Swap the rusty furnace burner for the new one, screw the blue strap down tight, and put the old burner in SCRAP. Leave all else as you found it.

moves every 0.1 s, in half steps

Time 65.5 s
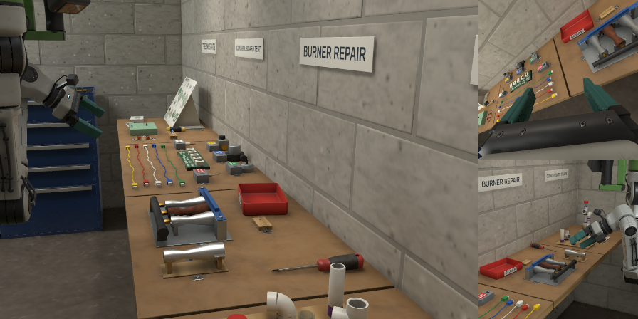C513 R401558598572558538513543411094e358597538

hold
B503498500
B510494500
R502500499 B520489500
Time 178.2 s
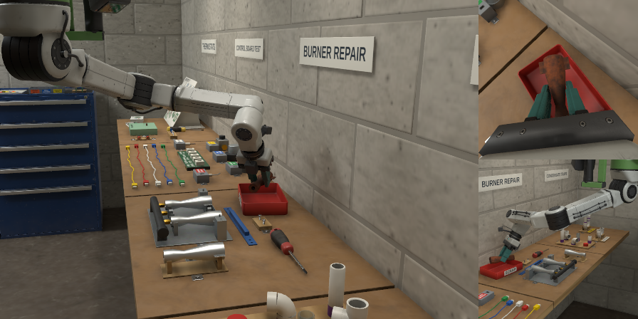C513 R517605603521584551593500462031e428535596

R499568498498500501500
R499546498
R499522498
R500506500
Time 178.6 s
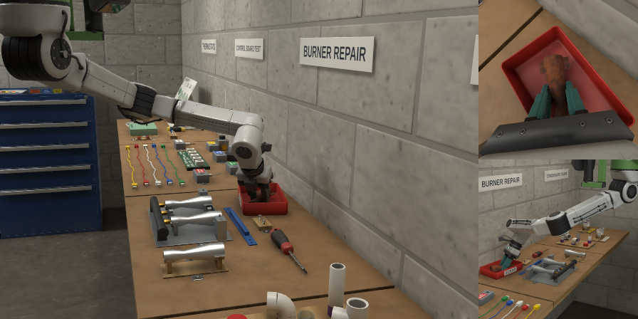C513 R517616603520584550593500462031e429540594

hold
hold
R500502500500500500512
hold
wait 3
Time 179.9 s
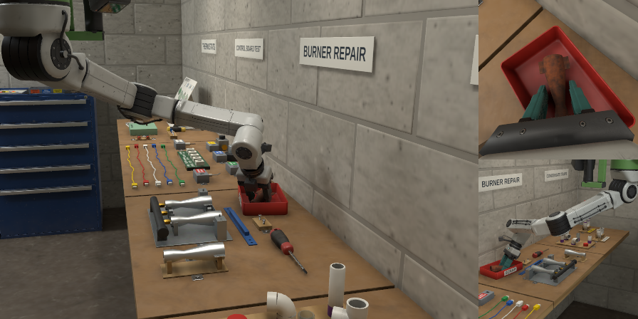C513 R517615603520584550593500462043e429540594

R499432498
R496416493498502501509
R489426472498506501500e490458519
R477450446496512502500
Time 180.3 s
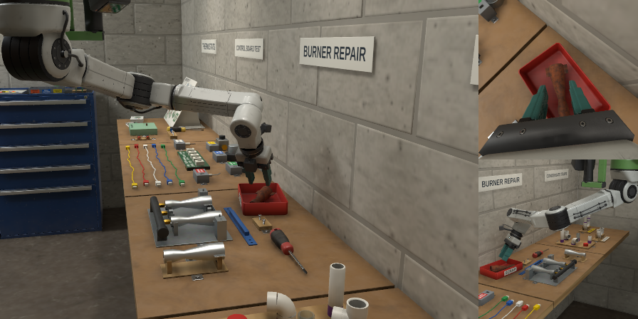C513 R517601602521584549592500461043e427532597

R467476415497520504500
R459492397496526505500
R455500385496528505500
R454502384495528503500
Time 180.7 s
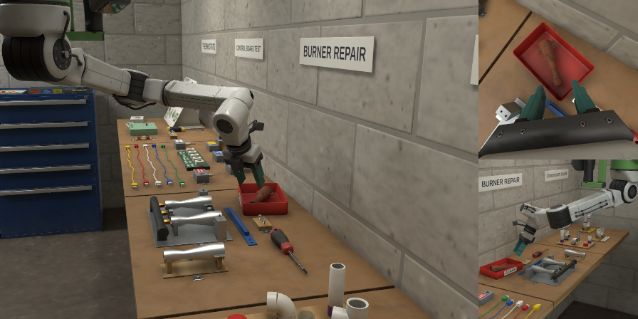C513 R508597580527586543584501445052e423531599

R455502381496530502500
R454502384496530502500
R454500384498528501500
R454500384498528501500
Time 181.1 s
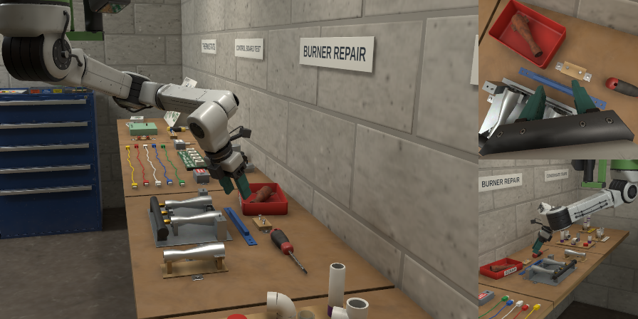C513 R498597555535587534570500429052e425533598

R455500381498530501500
R455500381500530500500
R454500384500528500500
R455498385499528498500
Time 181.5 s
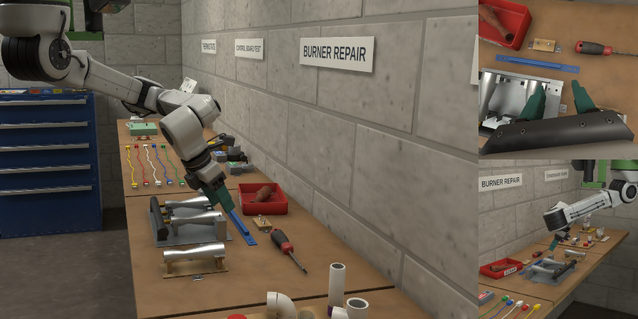C513 R490597533541587527555500416052e435537592

R454498384501528497500
R454500384503528496500
R456500390503528496500
R460498401503526496500e581502424
